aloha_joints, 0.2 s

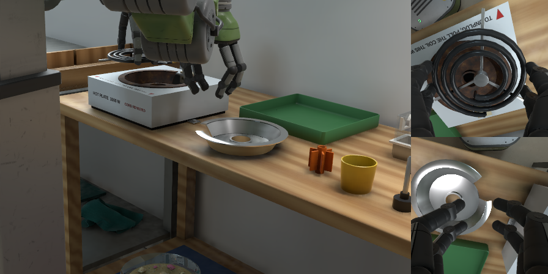R joints -20 -35 82 68 114 155 44, 405 -80 110, 0 0 -100, 0 100 0, 38, tips 18 -27 147, 18 27 147, -18 27 147, -18 -27 147. L joints -4 -16 85 44 119 149 -4, 498 171 133, 0 0 -100, 61 79 0, 124, tips 20 70 147, 18 -70 146, -18 -72 147, -18 69 147. Torso joints 681. Base. Camera -589 -649 384, 82 48 -31, 51 -86 4
[-0.064, -0.288, 1.491, 0.768, 2.082, 2.592, -0.075, 0.98, 0.020, 0.070, 0.147, 0.018, -0.070, 0.146, -0.018, -0.072, 0.147, -0.018, 0.069, 0.147, -0.346, -0.604, 1.437, 1.184, 1.984, 2.710, 0.759, 0.30, 0.018, -0.027, 0.147, 0.018, 0.027, 0.147, -0.018, 0.027, 0.147, -0.018, -0.027, 0.147, 0.681, 0.000, 0.000, 0.000]

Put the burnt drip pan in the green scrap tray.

[-0.027, -0.272, 1.477, 0.760, 2.095, 2.576, -0.099, 0.87, 0.018, 0.036, 0.151, 0.018, -0.018, 0.149, -0.018, -0.019, 0.150, -0.018, 0.018, 0.148, -0.380, -0.532, 1.409, 1.135, 1.997, 2.695, 0.807, 0.30, 0.018, -0.027, 0.147, 0.018, 0.027, 0.147, -0.018, 0.027, 0.147, -0.018, -0.027, 0.147, 0.684, 0.000, 0.000, 0.000]
